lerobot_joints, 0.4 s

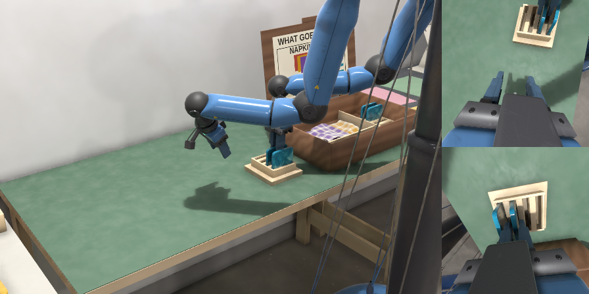R joints -52 19 67 0 -86 -39, 368 152 896, 0 0 -100, 100 1 0, 17. L joints 43 4 91 31 -105 -128, 401 365 945, 20 -50 -84, -98 -5 -20, 50. Torso joints 843. Base. Camera -872 1269 1678, 74 -53 -42, -58 -81 -1
{"right_j1.pos": -52.0, "right_j2.pos": 19.0, "right_j3.pos": 67.4, "right_j4.pos": -0.2, "right_j5.pos": -86.3, "right_j6.pos": -38.6, "right_grip.pos": 18, "left_j1.pos": 43.3, "left_j2.pos": 3.5, "left_j3.pos": 90.7, "left_j4.pos": 31.1, "left_j5.pos": -104.8, "left_j6.pos": -128.0, "left_grip.pos": 53, "t1.pos": 843.3, "forward.pos": 0.0, "left.pos": 0.0, "turn_left.pos": 0.0}

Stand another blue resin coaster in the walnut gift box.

{"right_j1.pos": -52.0, "right_j2.pos": 19.0, "right_j3.pos": 67.1, "right_j4.pos": -0.1, "right_j5.pos": -86.1, "right_j6.pos": -38.6, "right_grip.pos": 7, "left_j1.pos": 43.3, "left_j2.pos": 3.5, "left_j3.pos": 90.7, "left_j4.pos": 31.1, "left_j5.pos": -104.8, "left_j6.pos": -128.0, "left_grip.pos": 53, "t1.pos": 843.2, "forward.pos": 0.0, "left.pos": -0.2, "turn_left.pos": 0.0}
